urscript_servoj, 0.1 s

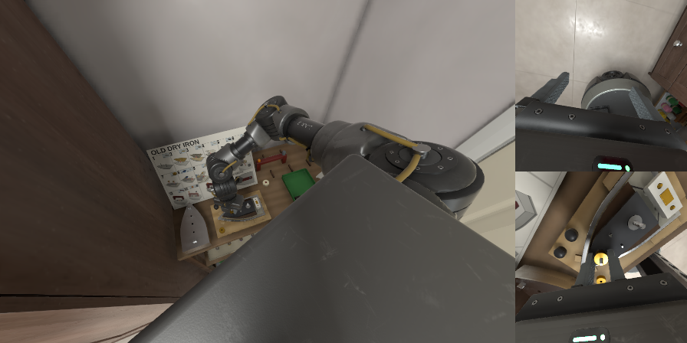R joints 68 21 -113 94 -60 -23 35, 422 -164 860, 0 0 -100, -81 -59 0, 24. L joints 0 4 129 38 3 -41 118, -57 452 570, 0 0 -100, 93 -36 0, 110. Torso joints 923. Base. Head -40 55. Camera 106 -47 1608, 44 -37 -82, -64 -77 0
servoj([1.1839, 0.3651, -1.9778, 1.6419, -1.0431, -0.3957, 0.6180]) # right
rq_move(201) # right
servoj([-0.0027, 0.0639, 2.2470, 0.6601, 0.0478, -0.7125, 2.0617]) # left
rq_move(0) # left
set_torso([0.923])
set_base([0.000, 0.000, 0.0000])
set_head([-0.6975, 0.9591])

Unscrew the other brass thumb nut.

servoj([1.2437, 0.3375, -2.0832, 1.6614, -0.9724, -0.3586, 0.1091]) # right
rq_move(211) # right
servoj([-0.0004, 0.0611, 2.2471, 0.6698, 0.0478, -0.7194, 2.0613]) # left
set_torso([0.922])
set_base([0.000, 0.000, -0.0002])
